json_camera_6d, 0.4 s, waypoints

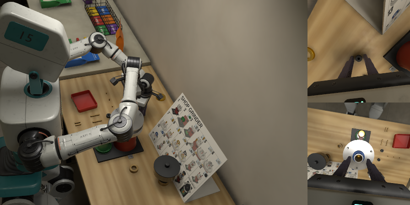R -116 27 1645, -12 71 70, -38 -68 62, 62. L -65 75 1951, -12 71 70, -32 64 -70, 40. Base. Camera 1434, 12 -71 -70
{"right": {"position": [-0.116, 0.027, 1.645], "rotation": [-0.918, 0.186, -0.351, -0.377, -0.684, 0.624], "gripper": 0.062}, "left": {"position": [-0.065, 0.075, 1.951], "rotation": [0.939, 0.308, -0.151, -0.322, 0.639, -0.699], "gripper": 0.040}, "base": [0.000, 0.000, 0.000]}

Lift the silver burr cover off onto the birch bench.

{"right": {"position": [-0.119, 0.044, 1.661], "rotation": [-0.918, 0.186, -0.351, -0.377, -0.684, 0.624], "gripper": 0.062}, "left": {"position": [-0.065, 0.071, 1.946], "rotation": [0.939, 0.308, -0.151, -0.322, 0.639, -0.699], "gripper": 0.040}, "base": [0.000, 0.000, 0.000]}
